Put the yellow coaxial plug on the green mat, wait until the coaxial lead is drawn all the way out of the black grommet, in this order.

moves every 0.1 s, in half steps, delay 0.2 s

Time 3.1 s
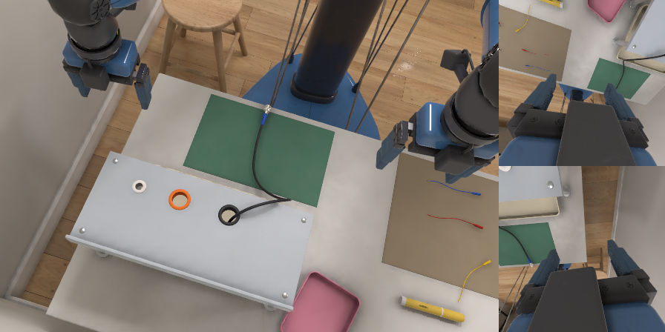C566 R459660351500600500402500518094e510609412 L576637313500600500402500518094e614603378

hold
R503498498500496500500 L507500499497500502500
R509496493500488500493 L517500499491500505500
R519490485500476500500 L539498497487500506500
R530486476500462500493 L562498497485500507500
R541482468500448500500 L576500496485500507500
R547478460500438500493 L579500496485500504500
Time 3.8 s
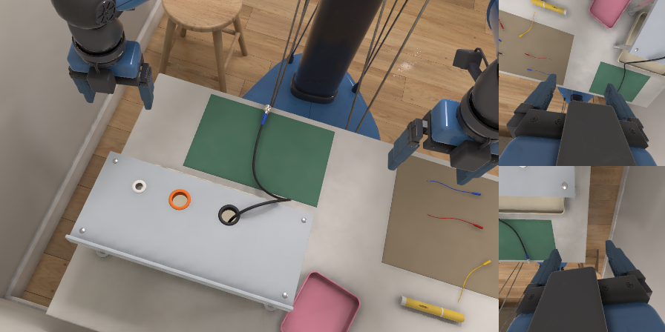C566 R462659349500600500400500504081e510609412 L582636312497600493402498518094e618605382

R549478458500434500500 L564500497490500500500
R550480457500434500494 L542500498
R551482454500434500500 L520500499497500500500
R552484453499434498493
R557486452499436498500 L500500500
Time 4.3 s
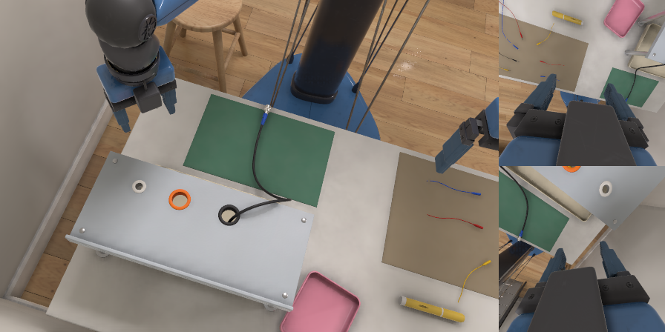C566 R475653338499600500416500446067e514608407 L598636311494598484402497518094e627610390

R561486448500436500493
R566486445500434500500
R567488444500434500493
R568488441500434500500
R571490438499434498493
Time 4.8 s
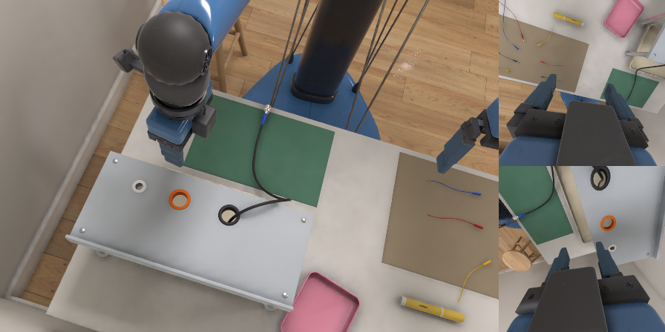C566 R492649323500600500464500407047e517605398 L599636312494598483402497518094e627611390

R572494440499434498500
R572496440500434500497
R563508447500444500500
R547528460499458498500
R528536478499476498500
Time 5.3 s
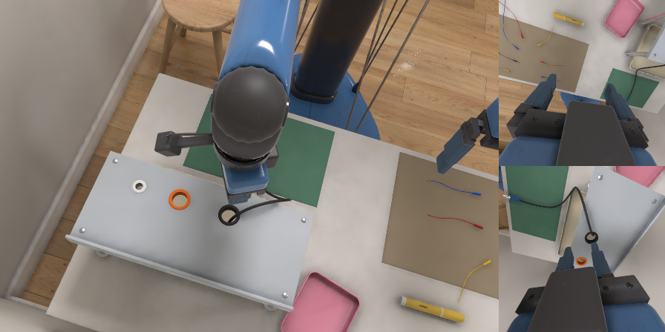C566 R512648306500600501527501404036e523598386 L598636311494598483402497518094e627611390

R511530491
R500520500
R498508501500500500500
hold
R500498500
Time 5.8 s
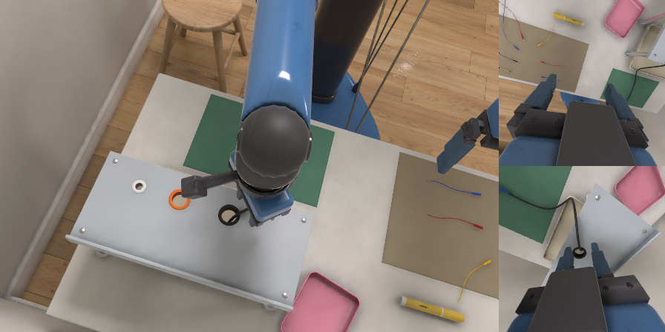C566 R517656302500600501541500409036e526595381 L598636311494598483402497518094e628611390

hold
hold
R500506503497502500497
R500514503497504500494
R501524504500506500500
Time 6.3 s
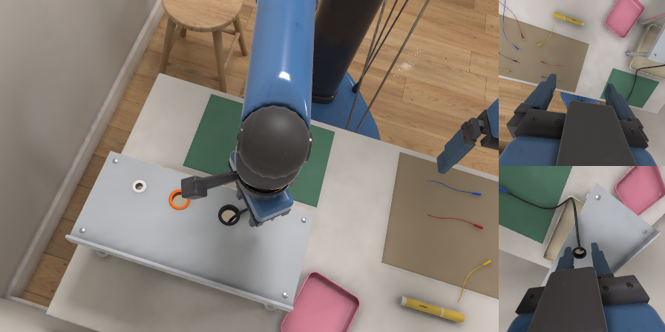C566 R517656302500600500542500409036e526595381 L599636311494598483402497518094e628611390

R502528506500506500492
R501526504
R500522503500502500500
R500516500
R500512500
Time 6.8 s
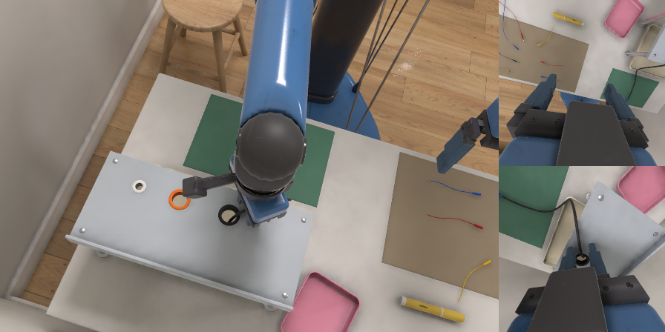C566 R517662303500600500538500407028e526596382 L599636311494598483402497518094e627611390

R500506500
R500502500500500500497
R501500502500500500497
hold
R500500500500500500472
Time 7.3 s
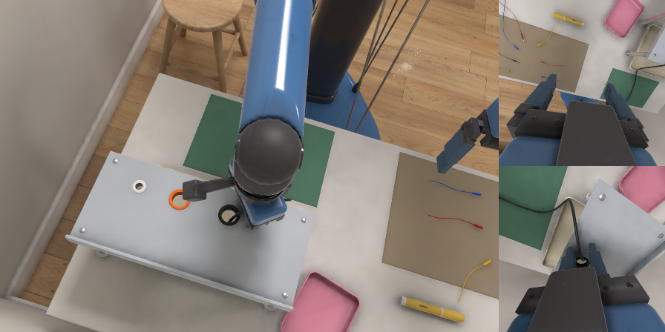C566 R517665303500600500537500407028e526595381 L598636311494598483402497518094e628611390

hold
hold
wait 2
R501498502
R501490502
R500480500
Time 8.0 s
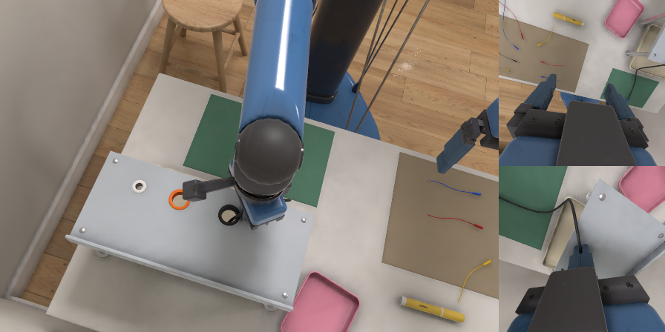C566 R517665303500600500537500407004e526595381 L598636312494598483402497518094e627611390

R500464500498500501500
R501446502496500501500
R509432505489500499500
R515424509482500499500
R518426513477500500500
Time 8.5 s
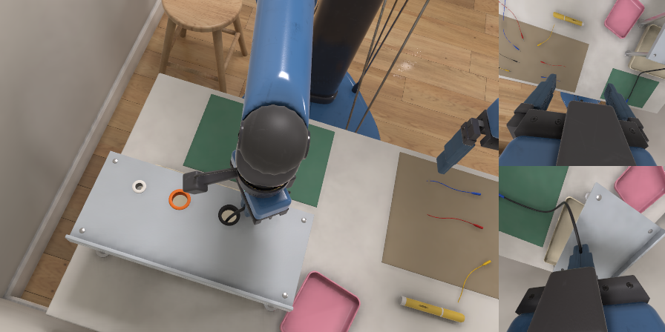C566 R517657303500600498537498407004e526597384 L599636311494598483402497518094e628611390

R521428514473500501500
R520432512473500501500
R520436512474500500500
R517446509477500500500
R515458506483500501500
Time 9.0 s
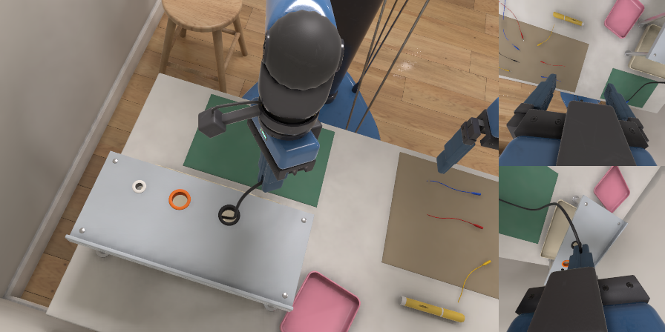C566 R522637306499597475537477410004e529605396 L599636312494598483402497518094e628611390

R511468504487500500500
R509474505487500500500
R508474504487500500500
R508474504490500500500
R511476504490500500500
